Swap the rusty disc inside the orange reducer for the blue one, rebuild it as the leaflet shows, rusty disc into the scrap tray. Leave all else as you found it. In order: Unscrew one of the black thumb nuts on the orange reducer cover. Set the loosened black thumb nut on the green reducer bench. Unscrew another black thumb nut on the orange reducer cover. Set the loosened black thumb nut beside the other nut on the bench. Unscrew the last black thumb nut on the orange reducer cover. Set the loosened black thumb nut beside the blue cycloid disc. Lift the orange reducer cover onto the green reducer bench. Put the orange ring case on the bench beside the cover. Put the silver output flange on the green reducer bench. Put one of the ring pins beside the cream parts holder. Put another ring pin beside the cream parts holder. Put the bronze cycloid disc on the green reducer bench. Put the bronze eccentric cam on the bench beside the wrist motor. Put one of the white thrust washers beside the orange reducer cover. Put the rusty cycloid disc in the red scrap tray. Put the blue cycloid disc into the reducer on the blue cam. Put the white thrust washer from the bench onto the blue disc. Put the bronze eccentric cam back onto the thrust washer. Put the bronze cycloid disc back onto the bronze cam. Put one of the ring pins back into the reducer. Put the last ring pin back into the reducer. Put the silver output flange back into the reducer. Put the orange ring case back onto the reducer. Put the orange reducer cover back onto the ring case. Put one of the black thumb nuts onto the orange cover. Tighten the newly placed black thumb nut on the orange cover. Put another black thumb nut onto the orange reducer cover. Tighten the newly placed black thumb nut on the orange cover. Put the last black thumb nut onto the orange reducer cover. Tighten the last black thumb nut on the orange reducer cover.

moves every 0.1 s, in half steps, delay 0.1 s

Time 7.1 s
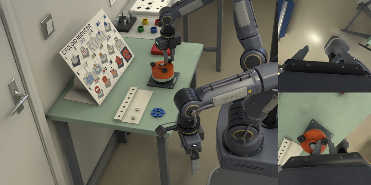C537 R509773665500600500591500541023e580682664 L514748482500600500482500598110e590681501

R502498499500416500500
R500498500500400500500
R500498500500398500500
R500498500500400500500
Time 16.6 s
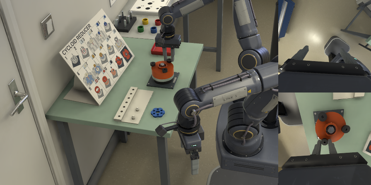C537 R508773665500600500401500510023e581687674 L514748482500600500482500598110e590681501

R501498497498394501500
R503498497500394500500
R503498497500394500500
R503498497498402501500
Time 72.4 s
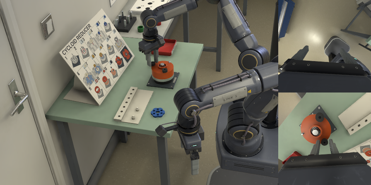C537 R489773661500600500406500465031e564696677 L514748482500600500482500598110e590681501

R503500501500606500500
R502498499500606500500
R504498499500608500500
R502498499500606500500
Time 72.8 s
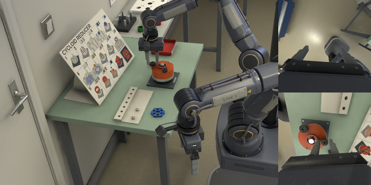C537 R489773661500600500409500542031e564693673 L514748482500600500482500598110e590681501

R503498501500604500500
R503498501500608500500
R502498499500608500500
R502500499500604500500
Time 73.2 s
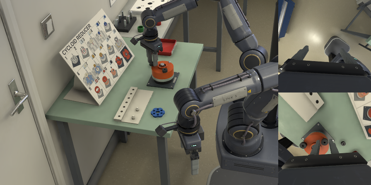C537 R489773661500600500457500590031e563690668 L514748482500600500482500598110e590681501

R502498499500608500500
R503498501500606500500e500492487
R503498501500606500500
R503500501500606500500
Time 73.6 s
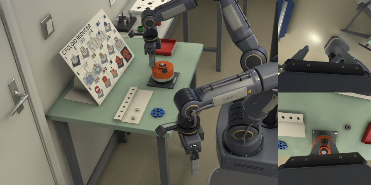C537 R489773661501600500534500594031e563688665 L514748482500600500482500598110e590681501

R502498499501608502500
R502498499501608502500
R502498499500608500500
R502498499500606500500
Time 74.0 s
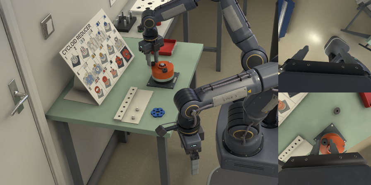C537 R489773661500600500591500541031e562686660 L514748482500600500482500598110e590681501

R502498499500606500500
R503500501500606500500
R503500501501604502500
R503498501501606502500
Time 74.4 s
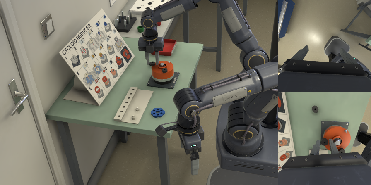C537 R489773661500600500593500464031e561685655 L514748482500600500482500598110e590681501

R502498499500606500500e498496484
R502498499500606500500
R503498501500598500500
R502498499500564500500
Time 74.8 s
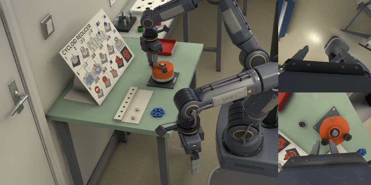C537 R489773661500600500536500407031e560684651 L514748482500600500482500598110e590681501

hold
hold
R503500501501500502481
hold
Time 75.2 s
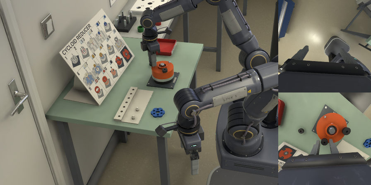C537 R489773661500600500532500405031e560684650 L514748482500600500482500598110e590681501

hold
hold
hold
hold
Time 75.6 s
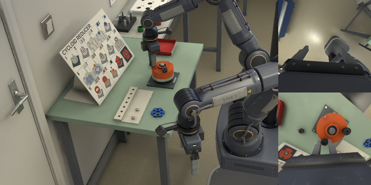C537 R489773661500600500532500405023e560684650 L514748482500600500482500598110e590681501

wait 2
R502498499500456500500
R502498499500412500500
R502498499500394500500
R502498499500392500500
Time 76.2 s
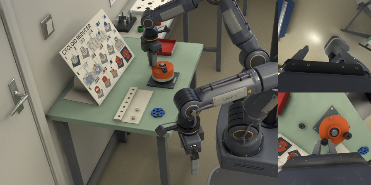C537 R489773661500600501567501426023e561684653 L514748482500600500482500598110e590681501

R502498499500392500500
R502498499500392500500
R502498499499396498500
R502498499499396498500
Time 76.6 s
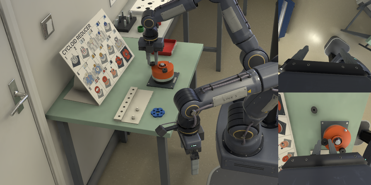C537 R489773661500600500600500497023e562685658 L514748482500600500482500598110e590681501

R502498499500394500500
R502498499500392500500
R502498499500394500500e504512526
R502498499500394500500
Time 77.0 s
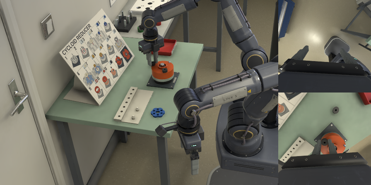C537 R489773661500600500566500575023e563687662 L514748482500600500482500598110e590681501

R502498499500394500500
R502498499500392500500
R502498499500392500500
R502498499500394500500
